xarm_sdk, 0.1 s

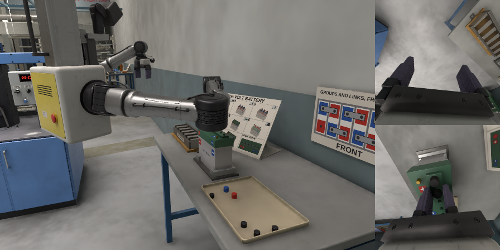R 435 -390 187, 0 0 -100, 88 -48 0, 25. L 548 232 368, 0 0 -100, 0 -100 0, 94. Base. Camera -394 -1016 477, 70 66 -27, 68 -74 -3
right.set_servo_cartesian([434.8, -389.9, 186.8, 179.8, 0.2, 61.1])
right.set_gripper_position(225)
left.set_servo_cartesian([548.3, 232.3, 367.7, -180.0, 0.0, 0.0])
left.set_gripper_position(850)
base.move(0.0, 0.0, 0.0)

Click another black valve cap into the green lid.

right.set_servo_cartesian([431.1, -395.2, 202.7, 179.8, 0.2, 61.1])
right.set_gripper_position(261)
base.move(0.1, 0.1, 0.0)
